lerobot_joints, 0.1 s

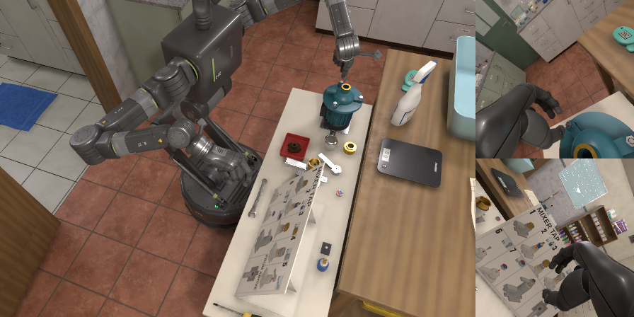R joints 110 106 -92 136 69 -51 9, 386 -393 1072, 43 -20 -88, 86 41 32, 35, tips 15 22 125, 24 72 126, 6 72 125, -10 40 66, -21 39 60. L joints 121 33 -123 95 99 -107 157, 462 271 1017, 0 0 -100, 27 -96 0, 19, tips 15 -30 124, 24 -64 125, 6 -64 125, -10 -40 65, -21 -39 59. Torso joints 284. Base. Camera 708 -831 1976, -33 46 -82, 85 53 -4
{"right_j1.pos": 110.1, "right_j2.pos": 105.7, "right_j3.pos": -91.6, "right_j4.pos": 136.1, "right_j5.pos": 69.2, "right_j6.pos": -51.0, "right_j7.pos": 9.2, "right_grip.pos": 37, "right_thumb_x.pos": 15.0, "right_thumb_y.pos": 21.6, "right_thumb_z.pos": 124.6, "right_index_x.pos": 23.6, "right_index_y.pos": 72.1, "right_index_z.pos": 125.8, "right_middle_x.pos": 6.3, "right_middle_y.pos": 71.9, "right_middle_z.pos": 125.1, "right_ring_x.pos": -9.8, "right_ring_y.pos": 40.1, "right_ring_z.pos": 66.2, "right_little_x.pos": -21.1, "right_little_y.pos": 38.7, "right_little_z.pos": 59.7, "left_j1.pos": 121.5, "left_j2.pos": 32.7, "left_j3.pos": -122.6, "left_j4.pos": 94.5, "left_j5.pos": 99.4, "left_j6.pos": -107.5, "left_j7.pos": 156.9, "left_grip.pos": 20, "left_thumb_x.pos": 15.2, "left_thumb_y.pos": -30.0, "left_thumb_z.pos": 124.0, "left_index_x.pos": 24.0, "left_index_y.pos": -63.6, "left_index_z.pos": 125.1, "left_middle_x.pos": 6.1, "left_middle_y.pos": -64.0, "left_middle_z.pos": 124.7, "left_ring_x.pos": -9.8, "left_ring_y.pos": -40.1, "left_ring_z.pos": 65.1, "left_little_x.pos": -21.2, "left_little_y.pos": -38.7, "left_little_z.pos": 58.9, "t1.pos": 284.0, "forward.pos": 0.0, "left.pos": 0.0, "turn_left.pos": 0.0}

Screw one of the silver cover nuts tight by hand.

{"right_j1.pos": 110.1, "right_j2.pos": 105.7, "right_j3.pos": -91.7, "right_j4.pos": 136.1, "right_j5.pos": 69.1, "right_j6.pos": -51.0, "right_j7.pos": 9.2, "right_grip.pos": 37, "right_thumb_x.pos": 15.2, "right_thumb_y.pos": 21.2, "right_thumb_z.pos": 124.5, "right_index_x.pos": 23.6, "right_index_y.pos": 72.1, "right_index_z.pos": 125.7, "right_middle_x.pos": 6.2, "right_middle_y.pos": 71.2, "right_middle_z.pos": 125.0, "right_ring_x.pos": -9.8, "right_ring_y.pos": 40.2, "right_ring_z.pos": 66.2, "right_little_x.pos": -20.8, "right_little_y.pos": 38.6, "right_little_z.pos": 59.8, "left_j1.pos": 119.7, "left_j2.pos": 29.6, "left_j3.pos": -126.7, "left_j4.pos": 88.4, "left_j5.pos": 107.3, "left_j6.pos": -106.1, "left_j7.pos": 167.0, "left_grip.pos": 22, "left_thumb_x.pos": 15.2, "left_thumb_y.pos": -28.7, "left_thumb_z.pos": 124.4, "left_index_x.pos": 24.0, "left_index_y.pos": -64.8, "left_index_z.pos": 125.3, "left_middle_x.pos": 6.0, "left_middle_y.pos": -64.8, "left_middle_z.pos": 125.5, "left_ring_x.pos": -9.8, "left_ring_y.pos": -40.6, "left_ring_z.pos": 65.9, "left_little_x.pos": -21.1, "left_little_y.pos": -39.6, "left_little_z.pos": 59.1, "t1.pos": 284.3, "forward.pos": 0.0, "left.pos": 0.0, "turn_left.pos": 0.0}
